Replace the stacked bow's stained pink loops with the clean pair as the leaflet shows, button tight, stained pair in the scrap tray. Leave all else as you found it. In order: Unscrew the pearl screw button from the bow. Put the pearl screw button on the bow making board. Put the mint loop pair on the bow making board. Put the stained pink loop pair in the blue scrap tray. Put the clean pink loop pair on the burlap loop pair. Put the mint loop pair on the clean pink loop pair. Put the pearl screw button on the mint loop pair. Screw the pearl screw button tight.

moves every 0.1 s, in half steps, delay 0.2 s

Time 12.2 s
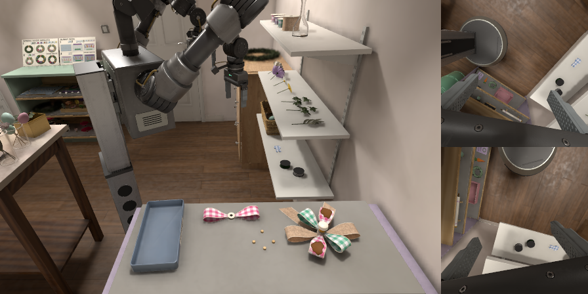C532 R517604508500600500450500587110e521510449 L478583561500600499592500540110e434502608

R498498496 L498498496 B515501527
R498498494 L498498494 B508501513
L498498492
R496498492
hold
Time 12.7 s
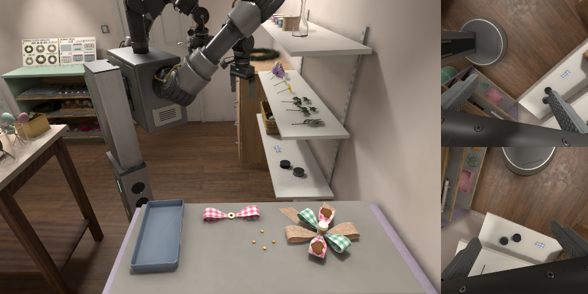C532 R522604521500600500443500582110e532510462 L480583571500600499588500548110e432502613

hold
hold
B500500499
B501500496
B501500490
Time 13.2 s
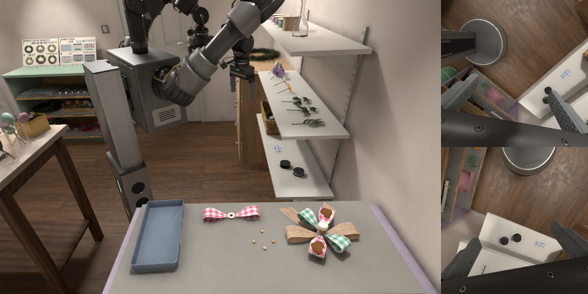C532 R522604520500600500443500582110e531510462 L480583570500600500588500548110e432502613

B502500483
B503500476
L502500498 B504500470
R502500498 B505500464
B505500458
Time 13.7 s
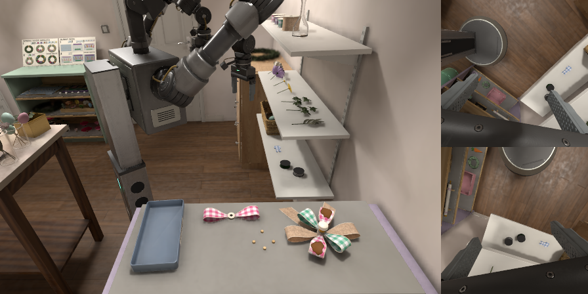C532 R523604514500600500448500586110e529510455 L484582566500600500591500542110e439502612

B506500452
R498500498 B507500446
B508500442
B508500436
B509499431
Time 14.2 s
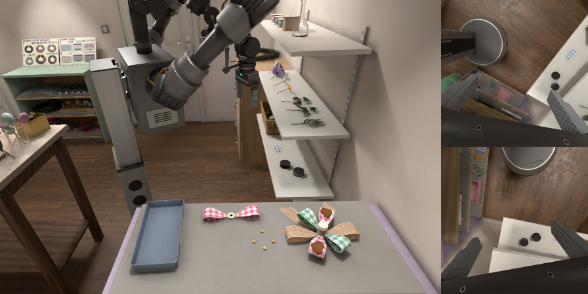C532 R525604496500600500464500593110e521510437 L496582554500600500597500526110e460502607

R500500498 L500500498 B510499427
B510499424
R500500498 B510499420
B511499417
B512499415
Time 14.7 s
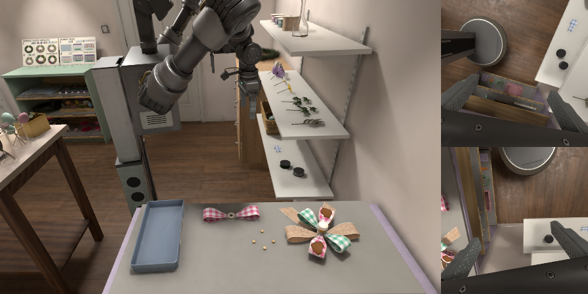C532 R523604472500600500486500599110e508510418 L508583535500600500600500503110e482502597

B512499412
B512499409
B512499408
L498498498 B512499407
B512499408
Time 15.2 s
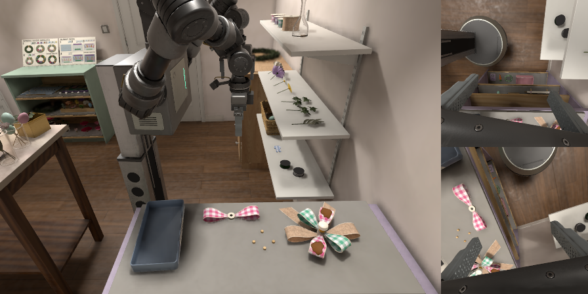C532 R510604439500600500520500598110e475510392 L517583504500600500595500469110e515502569

B512499408
B512499409
B511499411
B511499412
B511499414
